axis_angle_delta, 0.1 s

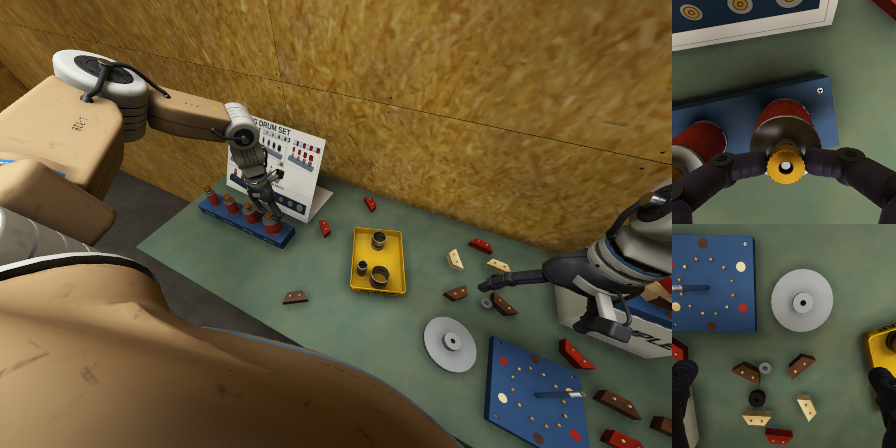R 356 -201 262, 0 0 -100, 0 100 0, 126, tips 0 -74 146, 0 74 147. L 396 445 102, 0 0 -100, -16 -99 0, 22, tips 0 21 129, 0 -18 130. Base. Head 28 51. Camera 83 37 654, 55 29 -78, 47 -88 0

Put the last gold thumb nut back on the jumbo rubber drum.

right position: 0.0 0.0 0.0
left position: 0.0 -0.1 -0.1; rotation: 0.00 0.00 1.00 16.0; gripper: 2.9; thumb: 0.0 0.5 0.0; index: 0.0 -0.4 0.0
base: 0.0 0.0 0.0
